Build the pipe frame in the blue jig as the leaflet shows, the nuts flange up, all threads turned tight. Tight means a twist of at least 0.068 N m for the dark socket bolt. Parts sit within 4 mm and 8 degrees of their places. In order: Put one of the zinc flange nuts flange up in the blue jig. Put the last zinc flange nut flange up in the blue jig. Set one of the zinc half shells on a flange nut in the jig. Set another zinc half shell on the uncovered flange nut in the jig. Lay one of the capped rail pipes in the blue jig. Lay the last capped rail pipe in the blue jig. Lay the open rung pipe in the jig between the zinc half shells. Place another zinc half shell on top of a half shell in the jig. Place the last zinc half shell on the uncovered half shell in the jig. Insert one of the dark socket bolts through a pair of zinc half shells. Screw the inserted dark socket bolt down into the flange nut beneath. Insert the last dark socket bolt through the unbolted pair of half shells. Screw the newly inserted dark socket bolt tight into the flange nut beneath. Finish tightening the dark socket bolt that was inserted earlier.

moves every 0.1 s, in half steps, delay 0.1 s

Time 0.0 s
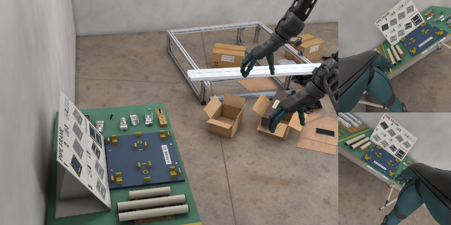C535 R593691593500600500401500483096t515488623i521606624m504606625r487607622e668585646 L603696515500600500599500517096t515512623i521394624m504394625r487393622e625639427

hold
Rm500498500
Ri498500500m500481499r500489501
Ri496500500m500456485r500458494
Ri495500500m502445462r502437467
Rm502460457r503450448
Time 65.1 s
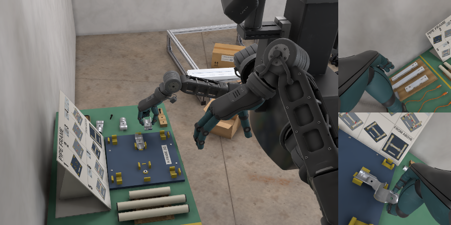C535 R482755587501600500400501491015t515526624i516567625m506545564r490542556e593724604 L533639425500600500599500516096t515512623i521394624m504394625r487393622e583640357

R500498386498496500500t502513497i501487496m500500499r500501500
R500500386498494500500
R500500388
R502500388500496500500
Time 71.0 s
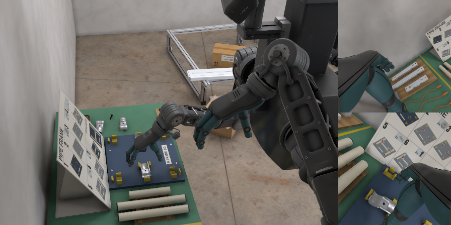C535 R482755531501600499402501479096t515488623i524605624m506606625r490540566e577737583 L533639425500600500599500516096t515512623i521394624m504394625r487393622e583640357

R500488480i500489501m500487500
R500488467500486500500i500490499m500488500
R501492459500464500500t500508499i500491499m500488499
R501498451500444500500t500510499i500489500m500488500
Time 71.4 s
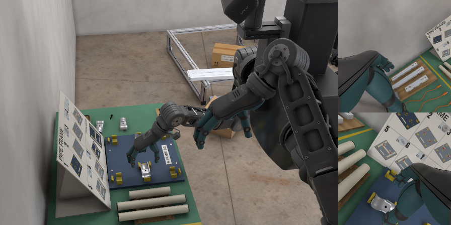C535 R482753526501600499404501473072t515504625i523591625m506591625r490540566e573737583 L533639425500600500599500516096t515512623i521394624m504394625r487393622e583640357

R501498435500432500500t500512499i500487500m500488500
R502500420500428500500t500512500i500488500m500488500
R501500413500428500500t500501500i500499500m500499500
R503502412500426500500t500505500i500498500m500498500r500500499
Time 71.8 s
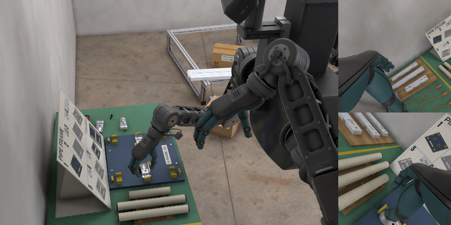C535 R482753512501600500426501433043t515518624i523576625m506576625r490540566e560735585 L533639425500600500599500516096t515512623i521394624m504394625r487393622e583640357

R503500412500426500500t500502500i500496500m500496500r499500500
R502500410500426500500t500503500i500495500m500495500r500500501
R500500409500428500500i500499500m500499500r500500501e421486447
R500502419498428500500t500507499i500497499m500498499r500500499e427484442
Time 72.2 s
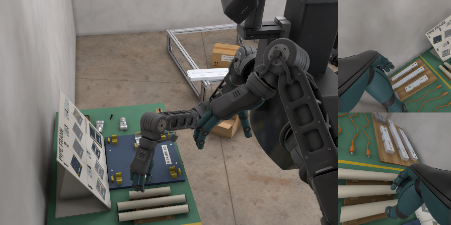C535 R483753494501600501469501405038t515520624i523573625m506573625r490540566e543732578 L533639425500600500599500516096t515512623i521394624m504394625r487393622e583640357

R502502433498428500500t500499500i501500500m501500500r500500499e433480445
R503508447500442500500t500504500i500497500m500497500
R502518453500462500500t500499501i500501501m500501501r500500501
R502528463500482500500t500505500i499498500m500498500r500500499
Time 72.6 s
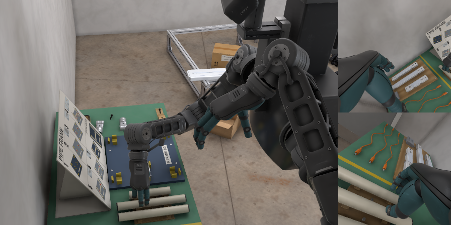C535 R483754480500600501515501401034t515523624i524571625m506571625r490540566e533728568 L533639425500600500599500516096t515512623i521394624m504394625r487393622e583640357

R502534479t500499500i500501500m500501500r500500501
R501528492
Ri500501500m500501500r500500501
hold
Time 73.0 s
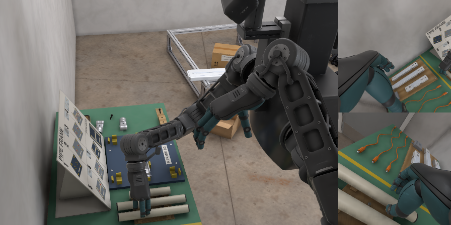C535 R483760477500600501518501402035t515522624i524572625m506572625r490540566e533729566 L533639425500600500599500516096t515512623i521394624m504394625r487393622e583640357

hold
hold
R502510498
R503518495
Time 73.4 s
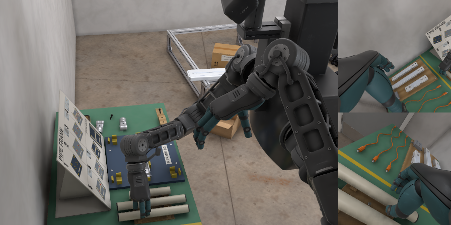C535 R483760477500600501518501402035t515522624i523572625m506572625r490540566e533729566 L533639425500600500599500516096t515512623i521394624m504394625r487393622e583640357

R503524495
R502524498
R500524500500498498500
R500522500
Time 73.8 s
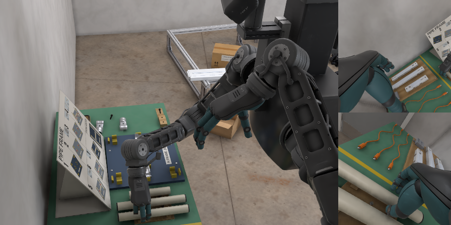C535 R484765476500600501518500402035t515522624i523572625m506572625r490540566e534730565 L533639425500600500599500516096t515512623i521394624m504394625r487393622e583640357

hold
hold
R500500500
hold
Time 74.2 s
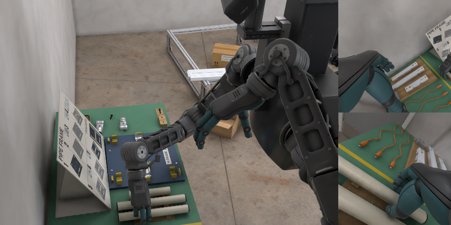C535 R484766476501600500519500402035t515522624i523572625m506572625r490540566e534730565 L533639425500600500599500516096t515512623i521394624m504394625r487393622e583640357

hold
Rt500503500i500497500m500497500
Rt500505500i500495500m500495500
hold
Rt500504500i500495500m500500501
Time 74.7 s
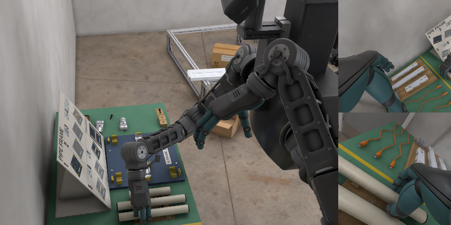C535 R484766476501600500519500402028t515526624i523568625m506569625r490540566e534730565 L533639425500600500599500516096t515512623i521394624m504394625r487393622e583640357

Rt500499500i500495500m500501500
Ri500495500
Rt501509498i500496499m500494498r500500499
Rt502522494i499492497m500489496r500500497
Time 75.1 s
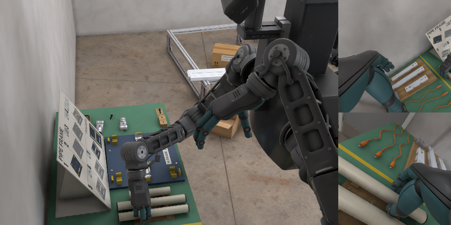C535 R484766476501600500519500402027t515525624i524564626m506569625r490540566e534730565 L533639425500600500599500516096t515512623i521394624m504394625r487393622e583640357

Rt503532488i498487495m499485494
Ri498485495r500500497
Rt503527490i498483494m499487496r500500497
hold
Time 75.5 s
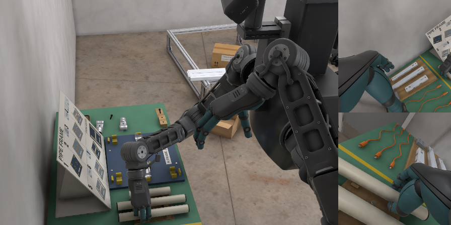C535 R484766476501600500519500402020t514530623i524566625m506566624r490540562e534730565 L533639425500600500599500516096t515512623i521394624m504394625r487393622e583640357

Rr500500497
hold
Rr500501497
hold
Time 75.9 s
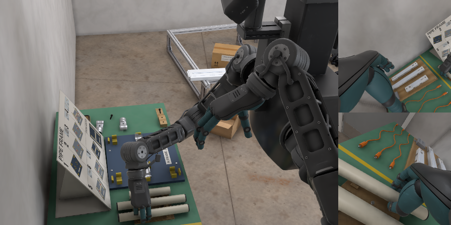C535 R484766476501600500519500402020t514530623i524565625m506566625r490541559e534730565 L533639425500600500599500516096t515512623i521394624m504394625r487393622e583640357

hold
R500488502t504527489r500501498
R499468504
R496442513
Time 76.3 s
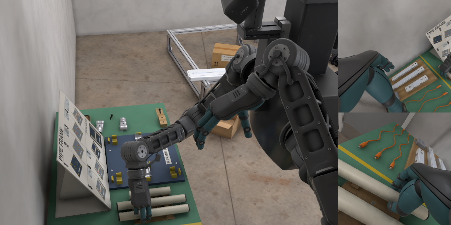C535 R484764476501600500519500402021t515530623i524565625m506566625r490542556e534729565 L533639425500600500599500516096t515512623i521394624m504394625r487393622e583640357

R493430528
R488442557
R483466584
R480486605
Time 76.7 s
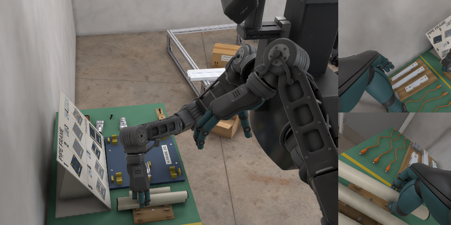C535 R481753486500600500519500402021t515530623i524565625m506566625r490542556e532727573 L533639425500600500599500516096t515512623i521394624m504394625r487393622e583640357

R479494609
R479498611e524492567
R479500611500502500500
R479500611
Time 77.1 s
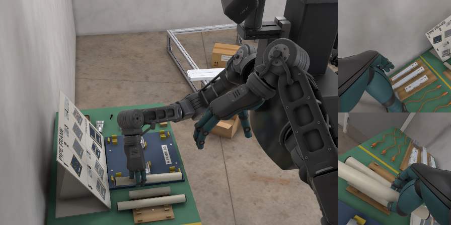C535 R477752509500600500518500402021t515530623i524565625m506566625r490542556e536725586 L533639425500600500599500516096t515512623i521394624m504394625r487393622e583640357

R479500611
R477498612
R477500610t505527490i497483494r500501499
R477498610
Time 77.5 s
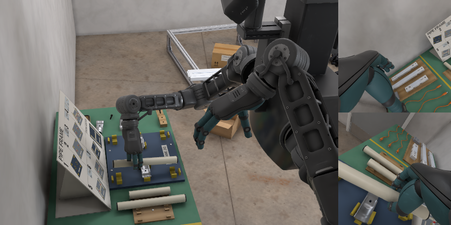C535 R473752531500600500518500402021t515530624i524565625m506566625r490542556e540721599 L533639425500600500599500516096t515512623i521394624m504394625r487393622e583640357

R479500611502500498500
R479498611
R477500612
R477500612
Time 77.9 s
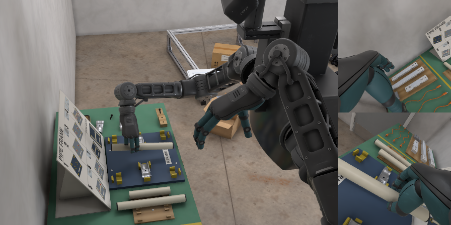C535 R468752557500600500518500402021t516530624i523565625m506565625r490543555e543715608 L533639425500600500599500516096t515512623i521394624m504394625r487393622e583640357

R479498609e505478526
R481498599
R483502584
R489508561
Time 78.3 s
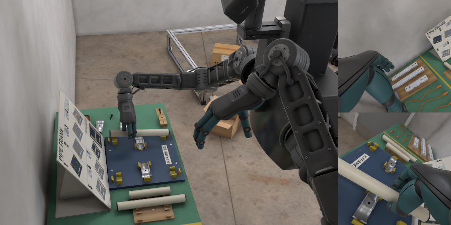C535 R465752574500600500518500402021t516530624i523565625m506565625r490543555e543711612 L533639425500600500599500516096t515512623i521394624m504394625r487393622e583640357

R493512538
R497510517
hold
hold
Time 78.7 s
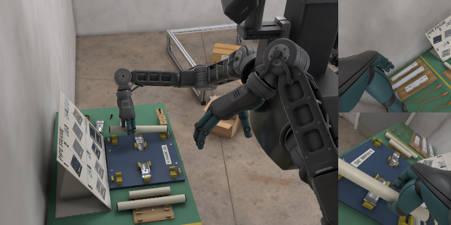C535 R464754579500600500518500402021t516530624i523565625m506565625r490543555e543710613 L533639425500600500599500516096t515512623i521394624m504394625r487393622e583640357

hold
R498504502501500496500
R497508505502500489500
R497516505502500487500
R499522504502500489500t502528489m500489495
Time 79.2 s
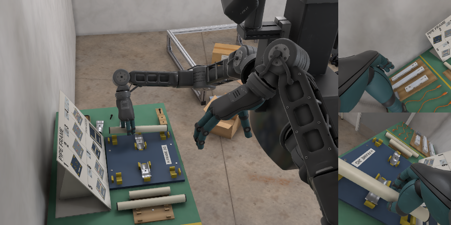C535 R464755580506600501518500402021t516530624i523565625m506565625r490543555e541710611 L533639425500600500599500516096t515512623i521394624m504394625r487393622e583640357

R500528502
R500528500
R500526500
R500522500
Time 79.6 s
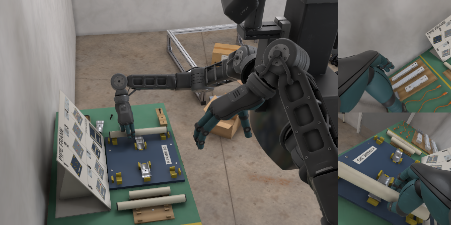C535 R464762580508600501518500402021t515530624i523565625m506566624r490543555e540711610 L533639425500600500599500516096t515512623i521394624m504394625r487393622e583640357

R500518500
R500512500
R500506502
R500502502
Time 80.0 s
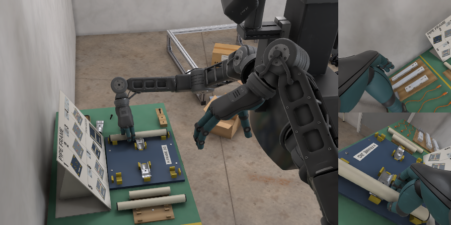C535 R464764580508600501518500402021t515530624i523565625m506566625r490543555e540712609 L533639425500600500599500516096t515512623i521394624m504394625r487393622e583640357

hold
hold
R498500502t502514496i499491497m500494498
Rt499500500i500499500m500499500
Rt500498500i500502500m500502500
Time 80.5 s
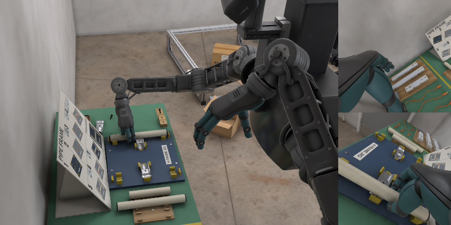C535 R464764580508600501518500402022t515529624i524566625m507566625r490543555e540712609 L533639425500600500599500516096t515512623i521394624m504394625r487393622e583640357

Rt500496500i500504500m500504500
Rt500494500i500505500m500506500r500499503
R500500500t500494500i500505500m500506500r500499505
Rr500499506
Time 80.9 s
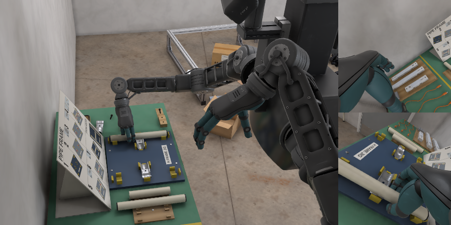C535 R464764580508600502518500402034t515523624i524572626m506573625r490542558e539712609 L533639425500600500599500516096t515512623i521394624m504394625r487393622e583640357

Ri500500499m500499500r500499505
Ri500499500r500499505
Rr500499504
Rr500499503
